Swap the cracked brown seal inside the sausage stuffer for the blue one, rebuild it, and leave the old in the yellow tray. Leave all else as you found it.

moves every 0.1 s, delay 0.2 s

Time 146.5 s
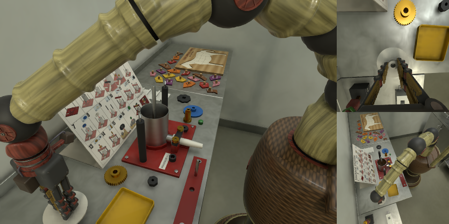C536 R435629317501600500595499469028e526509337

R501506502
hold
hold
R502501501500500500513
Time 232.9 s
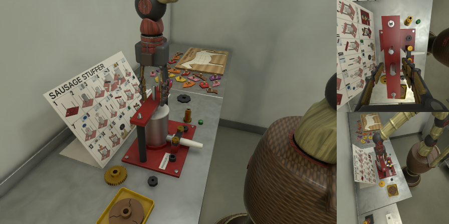C536 R489586395500600500595500470058e577464369

R501454474
R501465460
R502483449
R502497444
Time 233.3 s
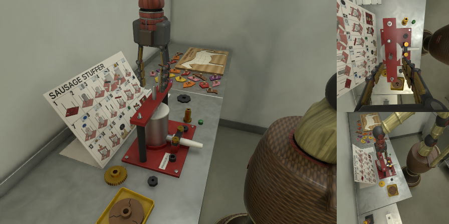C536 R490570385499600500595501470058e584459364

R503512444
R502523448
R502535455
R503544463
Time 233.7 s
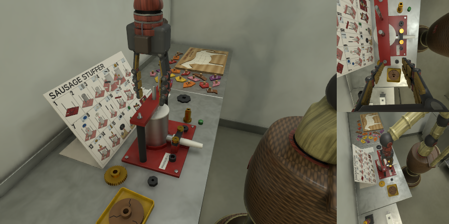C536 R490572365500600501595501470058e586458360

R503550471
R503554478
R502557484
R503558489499501500500
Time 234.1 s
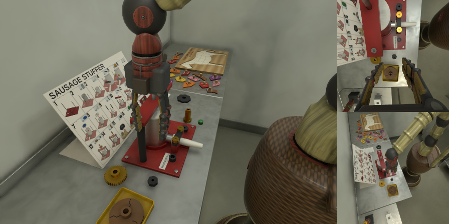C536 R490590351500600501595500470058e579462355

R503558493
R503557496
R502550499
R502538500
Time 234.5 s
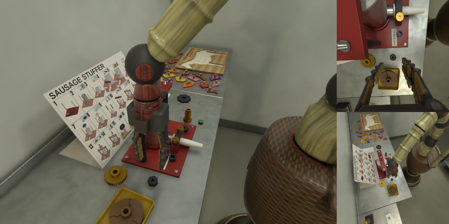C536 R490616346501600500595499469058e564473352

R502522501
R502509501
hold
hold
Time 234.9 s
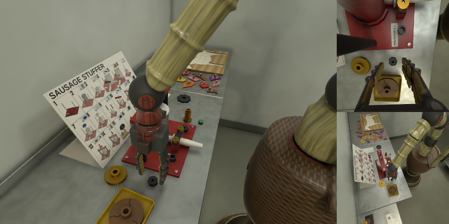C536 R490627346501600500595499469058e558478352

R502499500
hold
hold
R501499500
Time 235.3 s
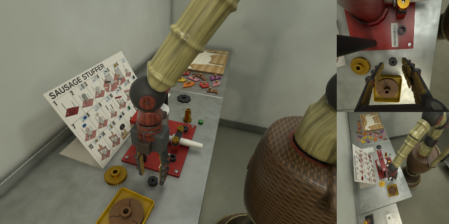C536 R490628346500600500595500469058e558478352

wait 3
R501507500500500501493
R501516499
R502521499
R501517499
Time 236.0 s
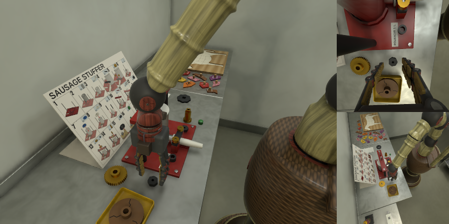C536 R490630346500600500595500469058e556480352

R501510500
hold
hold
hold
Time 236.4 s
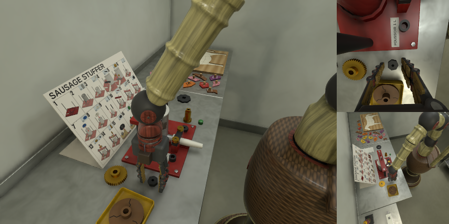C536 R490637346500600500595500469051e553483351

hold
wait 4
R501497500
hold
hold
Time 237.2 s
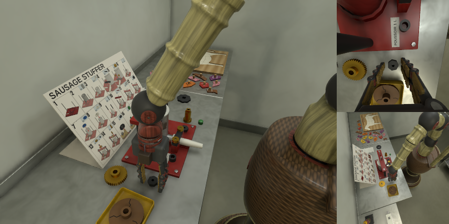C536 R490637346500600500595500469051e553483351

hold
R502498501500500500470
hold
hold
hold
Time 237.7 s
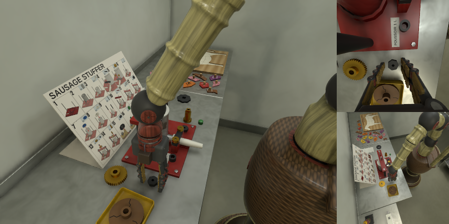C536 R490636346500600500595500469051e553483351

hold
hold
hold
hold
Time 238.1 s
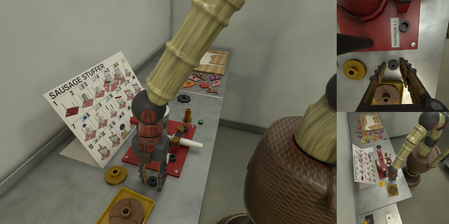C536 R490636346500600500595500469040e553483351

hold
hold
R501496500500499500500
R501486500500497500500
